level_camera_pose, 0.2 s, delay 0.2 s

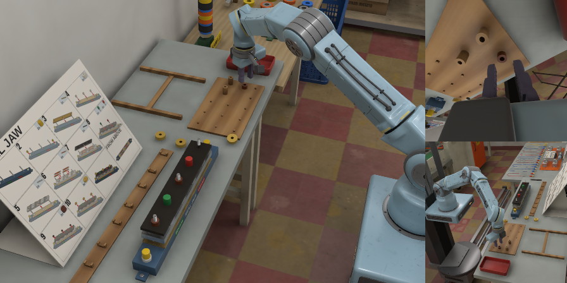R 89 952 1387, 0 100 0, 76 0 65, 27. Base. Camera 1003, 0 66 75, 100 0 0
R522738597500600500576500565027 B500500500

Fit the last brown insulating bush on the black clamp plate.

R522741597500600500576500565027
